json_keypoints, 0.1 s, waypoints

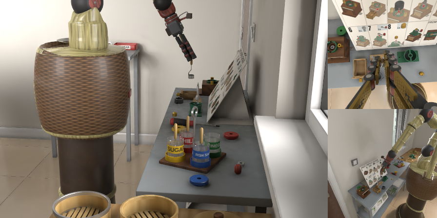R 449 254 238, 48 -2 -88, -7 -100 -1, 8. Camera 472 -1832 603, -7 96 -29, 100 7 1
{"arm": {"points": [391.3, 256.8, 343.1, 450.1, 267.9, 238.1, 448.0, 239.8, 237.8]}}

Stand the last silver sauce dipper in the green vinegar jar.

{"arm": {"points": [404.6, 185.6, 342.0, 463.1, 182.6, 236.8, 458.4, 162.9, 236.7]}}
